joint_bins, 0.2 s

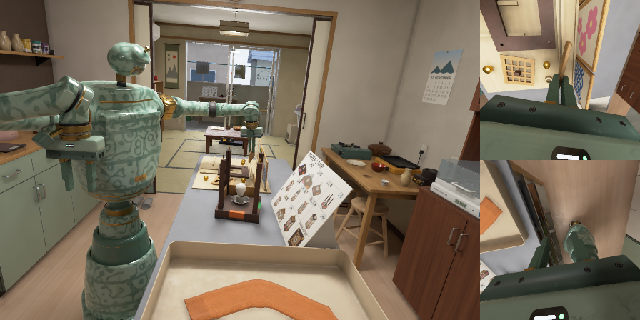R joints 119 75 -97 105 -127 129 44, 419 -418 1120, 0 0 -100, -86 -51 0, 40. L joints 68 79 -55 99 -136 114 85, 442 490 1026, 9 4 -100, 96 25 10, 5. Torso joints 344. Base. Camera 1032 -777 1405, -44 85 -30, 87 48 7

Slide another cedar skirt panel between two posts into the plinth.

128 128 128 128 128 128 128 93 156 105 119 130 109 165 95 14 128 128 128 128
